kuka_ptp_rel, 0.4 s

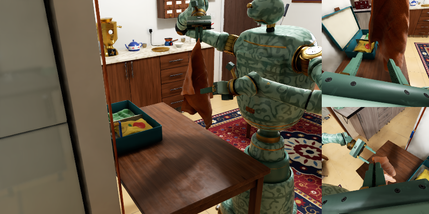R joints 122 54 -70 124 130 -79 48, 398 -96 1311, 43 63 -65, 82 -57 -1, 4. L joints 74 56 -69 123 112 -37 -33, 447 50 1115, 22 -91 -36, -95 -11 -30, 63. Torso joints 342. Base. Camera 1131 953 1520, -41 -83 -38, -88 46 -5

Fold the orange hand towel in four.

R: GRIP(0.0)
L: PTP_REL {A1 0.23, A2 -4.02, A3 -1.69, A4 -1.29, A5 -8.51, A6 2.62, A7 4.16}
